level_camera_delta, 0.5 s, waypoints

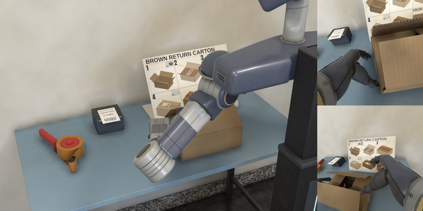R 307 814 1554, -73 68 -11, -28 -14 95, 92, tips 15 -7 125, 24 101 125, 7 100 125, -10 41 66, -22 39 60. L 21 1002 1413, 40 88 24, 51 0 -86, 92, tips 14 7 125, 24 -100 125, 7 -100 126, -10 -40 66, -22 -39 59. Base. Camera 1053, -1 51 86, 100 2 0

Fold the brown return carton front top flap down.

R500500500500500500499t500500500m500500500r500500500l500500500 L525499493500500500499t502500500i500501500m500500500r500501500l500500500
